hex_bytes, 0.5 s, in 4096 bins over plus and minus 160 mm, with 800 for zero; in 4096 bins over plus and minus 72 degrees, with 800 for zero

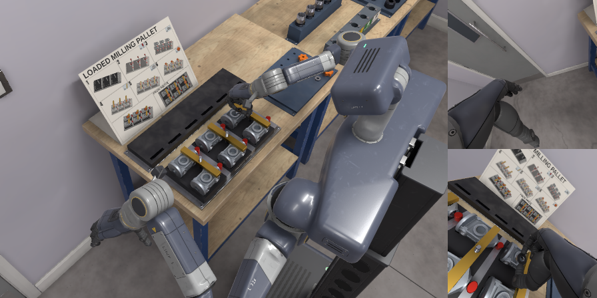R 85 1106 974, 0 100 1, -80 -1 61, 14, tips 17 22 106, 19 58 108, 6 44 64, -10 42 58, -22 41 53. L -211 943 413, 7 99 -13, 97 -10 -24, 96, tips 15 12 123, 21 -106 124, 4 -106 125, -13 -107 122, -28 -104 102. Base. Camera 1215, 3 81 59, 100 -3 0

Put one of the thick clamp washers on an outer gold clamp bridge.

E0C7AE7F2804802749FFF8008008008047F17F48008008008008008008008008007FC7FD802800800800000800800800800800800800800800800800800800800800800800800
